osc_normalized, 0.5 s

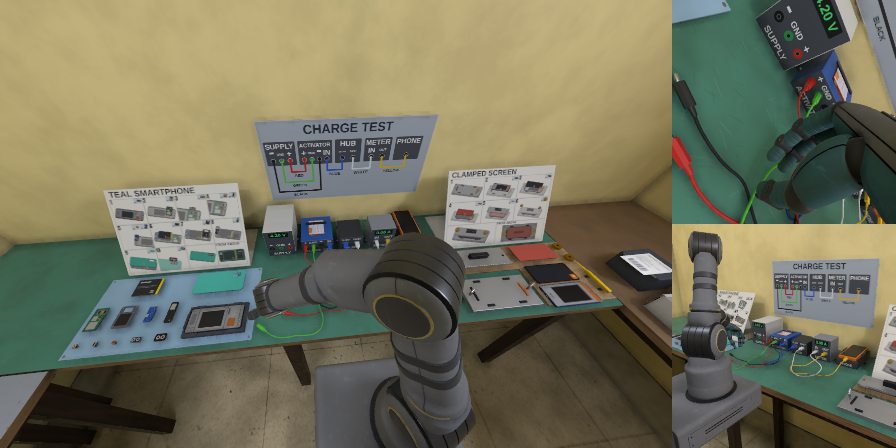R 354 220 82, -3 -26 -97, 100 -1 -3, 17, tips 13 25 105, 20 54 105, 5 54 105. Base. Head -6 44. Camera 21 151 689, 72 -7 -70, -10 -99 0

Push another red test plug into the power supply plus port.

[-0.068, 0.130, -0.028, 0.231, -0.053, -0.208, 0.57, 0.000, 0.000, 0.000, 0.000, 0.000, 0.000, 0.000, 0.000, 0.000, 0.000, 0.000, 0.000, 0.000, 0.000]
